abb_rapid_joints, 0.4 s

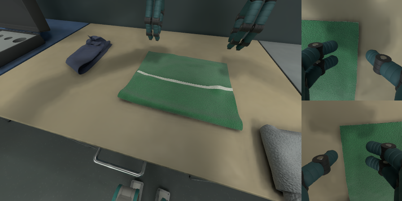R joints 84 39 -69 69 86 -89 -130, 548 -138 239, -7 0 -100, -100 7 7, 38, tips 0 -28 146, 12 27 146, -12 27 146. L joints 84 32 -66 63 -99 90 44, 562 101 233, -4 -1 -100, 100 -5 -4, 38, tips 0 28 146, 12 -27 147, -12 -27 146. Torso joints 478. Base. Head 15 54. Camera 179 19 373, 57 15 -81, 26 -97 0
T_ROB_R: MoveAbsJ [83.9,39.0,-68.9,69.3,85.7,-89.2,-129.6], vmax, fine, tool0;
T_ROB_R: g_MoveTo 37.9;
T_ROB_R: Set_thumb [0.0,-28.0,145.7];
T_ROB_R: Set_index [11.5,27.2,146.2];
T_ROB_R: Set_middle [-11.5,26.8,146.4];
T_ROB_L: MoveAbsJ [83.7,32.2,-65.7,63.3,-99.1,89.6,43.6], vmax, fine, tool0;
T_ROB_L: g_MoveTo 37.9;
T_ROB_L: Set_thumb [0.0,28.2,145.6];
T_ROB_L: Set_index [11.5,-26.8,146.6];
T_ROB_L: Set_middle [-11.5,-26.8,146.5];
Set_torso [477.9];
Set_base [0.0,0.0,0.0];
Set_head [14.9,53.9];

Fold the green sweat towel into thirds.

T_ROB_R: MoveAbsJ [81.0,36.5,-70.0,66.6,83.3,-85.9,-131.5], vmax, fine, tool0;
T_ROB_R: g_MoveTo 38.0;
T_ROB_R: Set_thumb [0.0,-28.1,145.6];
T_ROB_R: Set_index [11.5,27.3,146.2];
T_ROB_R: Set_middle [-11.5,26.9,146.3];
T_ROB_L: MoveAbsJ [81.0,30.3,-67.2,60.2,-100.1,87.1,42.7], vmax, fine, tool0;
T_ROB_L: g_MoveTo 38.0;
T_ROB_L: Set_thumb [0.0,28.3,145.5];
T_ROB_L: Set_index [11.5,-27.0,146.5];
T_ROB_L: Set_middle [-11.5,-26.9,146.4];
Set_head [14.9,53.8];
